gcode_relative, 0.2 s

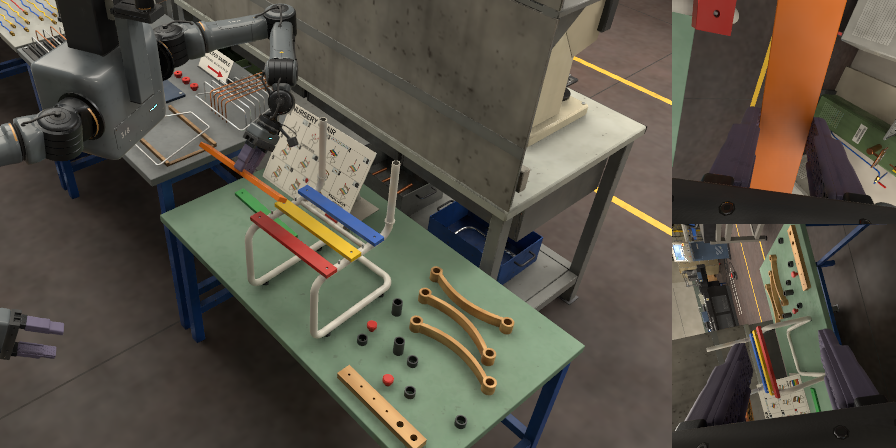R 283 -648 438, 75 50 -43, -29 -34 -90, 56. L 362 64 422, -28 -60 -75, -21 -72 66, 40. Base. Camera 1134 -1313 1593, -25 71 -66, 93 36 3

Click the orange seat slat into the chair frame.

T2 G91 G1 X41.2 Y-27.9 Z-4.5 A6.2 B-3.1 C-1.2 S0.0
